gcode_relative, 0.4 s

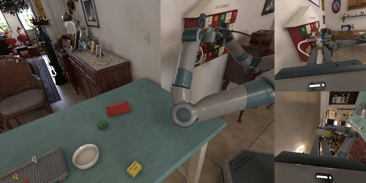R 481 202 420, -36 87 33, -16 29 -94, 11. L 510 224 385, 38 -90 -20, -92 -39 4, 24. Camera -71 964 580, 78 -35 -51, -46 -88 -9

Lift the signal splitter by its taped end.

T1 G91 G1 X-4.0 Y-2.2 Z0.7 A0.4 B0.2 C0.0 S0.0
T2 G91 G1 X-0.1 Y-0.4 Z0.0 A-0.2 B0.1 C-0.2 S0.9
